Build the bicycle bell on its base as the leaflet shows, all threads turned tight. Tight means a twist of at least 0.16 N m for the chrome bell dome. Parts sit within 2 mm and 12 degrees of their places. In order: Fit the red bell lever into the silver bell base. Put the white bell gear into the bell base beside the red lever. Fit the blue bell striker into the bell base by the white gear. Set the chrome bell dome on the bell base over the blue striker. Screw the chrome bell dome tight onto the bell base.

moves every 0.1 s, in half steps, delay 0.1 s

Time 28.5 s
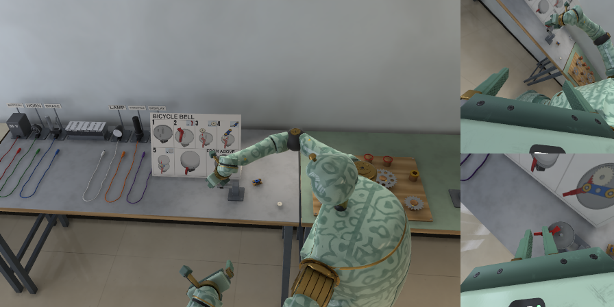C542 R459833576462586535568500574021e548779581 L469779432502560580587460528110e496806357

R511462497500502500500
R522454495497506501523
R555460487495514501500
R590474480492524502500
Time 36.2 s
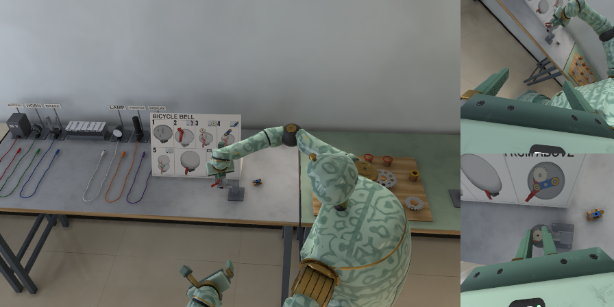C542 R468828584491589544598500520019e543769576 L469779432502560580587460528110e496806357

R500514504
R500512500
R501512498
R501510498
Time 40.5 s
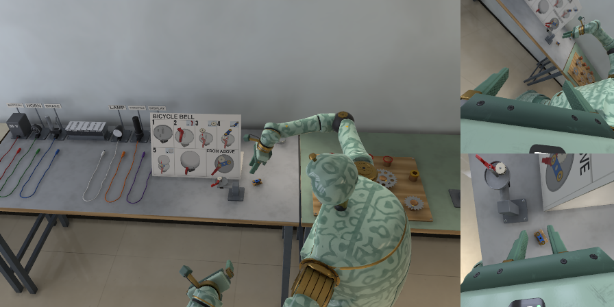C542 R504835596457590494493503600040e598775599 L469779432502560580587460528110e496806357

R538542502502458508500
R526530500500472507500
R517518499500484504500
R508508498502492501500
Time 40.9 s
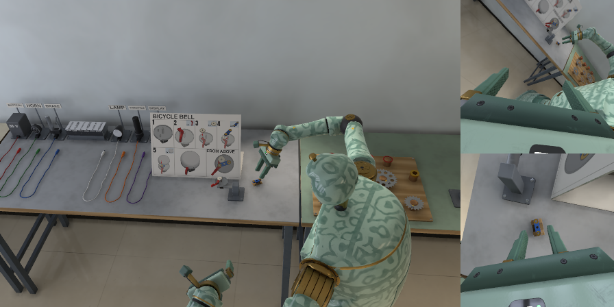C542 R512843597455588483466501594040e606779599 L469779432502560580587460528110e496806357

R503502499
hold
hold
R491508495500502500500
R482518491500506500488
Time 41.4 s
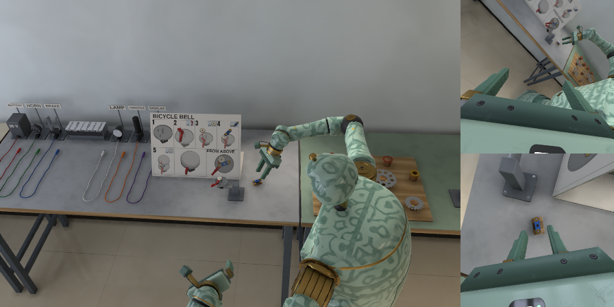C542 R512844597455588483464500593040e607779599 L469779432502560580587460528110e496806357

R479526492500506500500e473502502
R482530491500504500500
R489524495
R497516498
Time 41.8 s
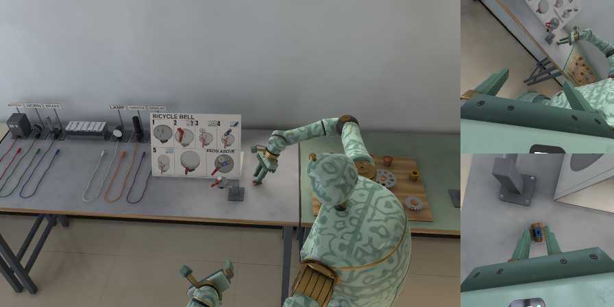C542 R508849595455588484467500595028e602780599 L469779432502560580587460528110e496806357

R500506500
hold
hold
R501500498500500500472
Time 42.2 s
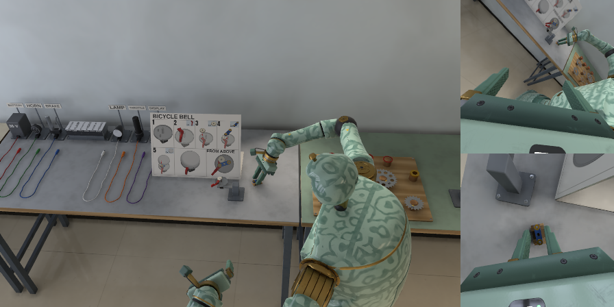C542 R508851595455588484468500595028e601781599 L469779432502560580587460528110e496806357

hold
hold
hold
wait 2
R502486501
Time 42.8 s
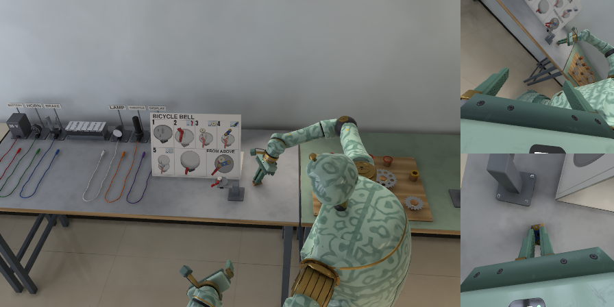C542 R508852595455588484468500595011e601781599 L469779432502560580587460528110e496806357

R500472500
R494454499
R483440497500502500500
R459422491502506501500
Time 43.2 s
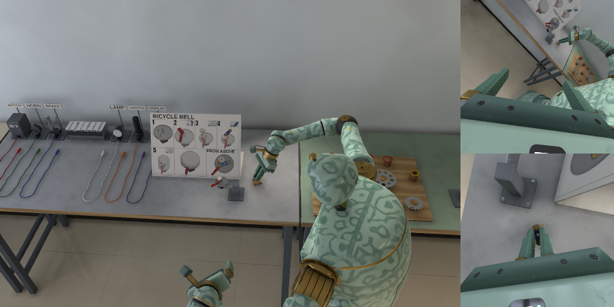C542 R507846595455588484468500595011e602780599 L469779432502560580587460528110e496806357

R434412481502508501500
R416418472502508501500
R410434466502508501500
R417462463500508500500e415474486
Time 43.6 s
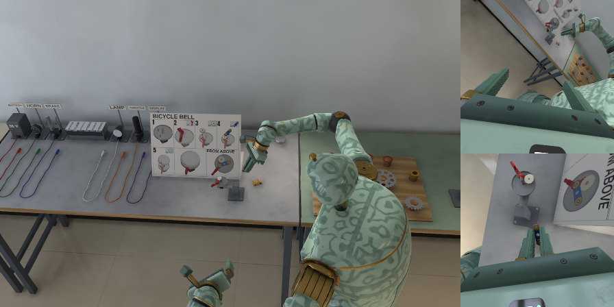C542 R494828591454588487472499596011e592774599 L469779432502560580587460528110e496806357

R429488463497506501500
R451502473
R474510484
R490508494
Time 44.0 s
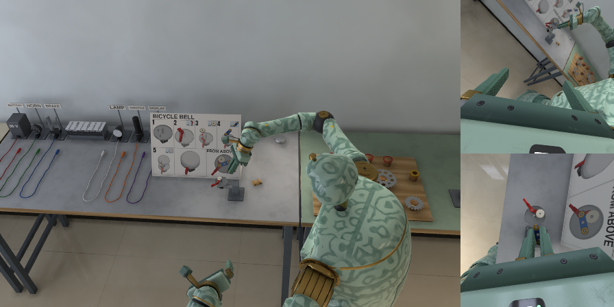C542 R479824584454588489476500597011e576771596 L469779432502560580587460528110e496806357

R498502499
hold
hold
R490500497
R478500494
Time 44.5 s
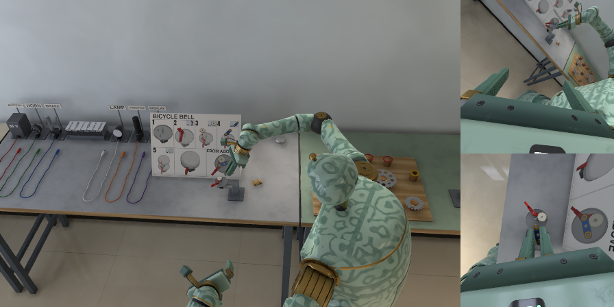C542 R477825583453588489476500597011e575772595 L469779432502560580587460528110e496806357

R469504490
R464506490
R473508491
R484510495
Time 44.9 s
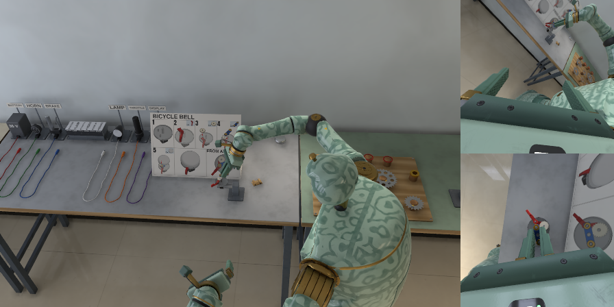C542 R472826581453588488476500597011e568772593 L469779432502560580587460528110e496806357

R492510498
R498510499
R500510500
R503510499
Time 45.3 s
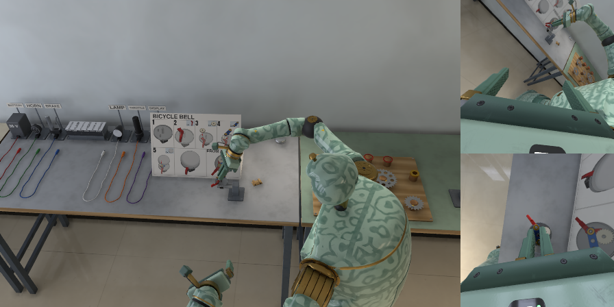C542 R468828580453588489476500597011e566774592 L469779432502560580587460528110e496806357

hold
hold
R500506500
R499502502
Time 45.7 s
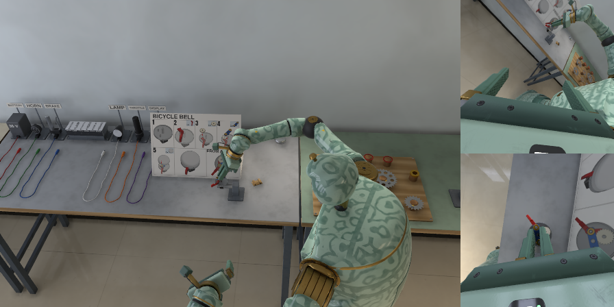C542 R468828580452587489476499597011e566774592 L469779432502560580587460528110e496806357

R498500499
R499500497
R502500497
R505502496
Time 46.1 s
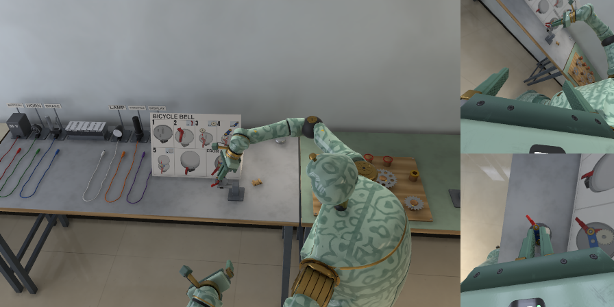C542 R468828581453588489476500597011e566774592 L469779432502560580587460528110e496806357

R505502499498500499500
hold
R503502502
R501502503
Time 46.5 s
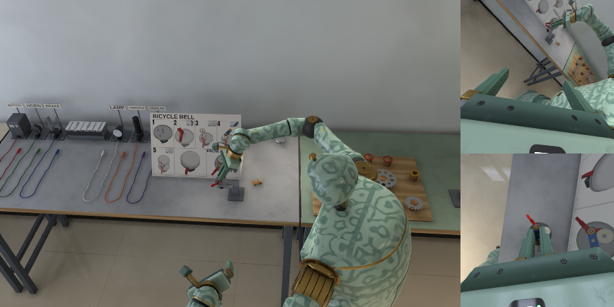C542 R468828580453588489476500597011e566774592 L469779432502560580587460528110e496806357

hold
R499502502
R500504500
hold
R501504498
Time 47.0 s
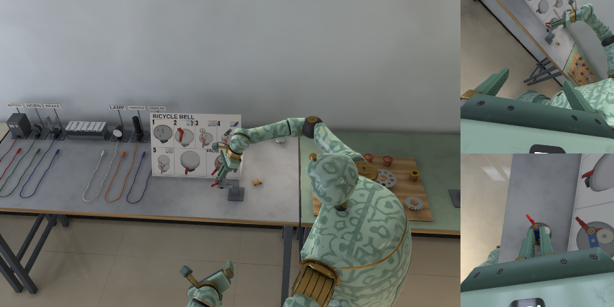C542 R468828581453588488476501597011e566774592 L469779432502560580587460528110e496806357

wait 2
R500506500
hold
R501506498
hold
R500506500
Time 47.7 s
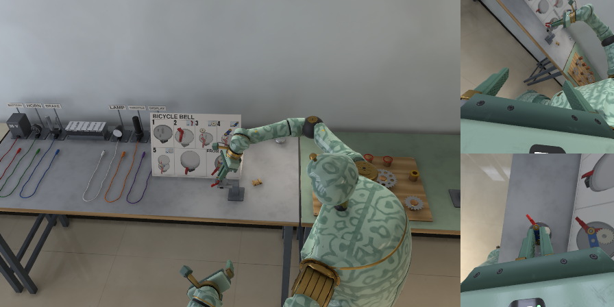C542 R468828580453588489477500597011e566774592 L469779432502560580587460528110e496806357

R498506499
R499506502
R502506501
R503506502
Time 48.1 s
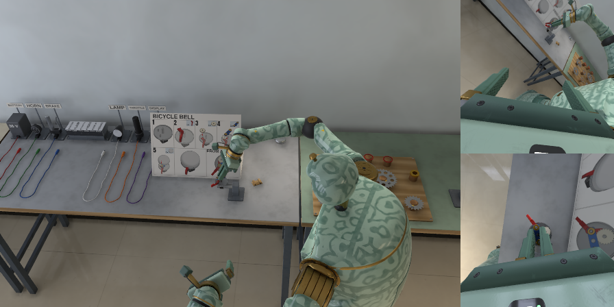C542 R468828580453588488476500597011e566774592 L469779432502560580587460528110e496806357

hold
R504506500
hold
R505508499
R504506498
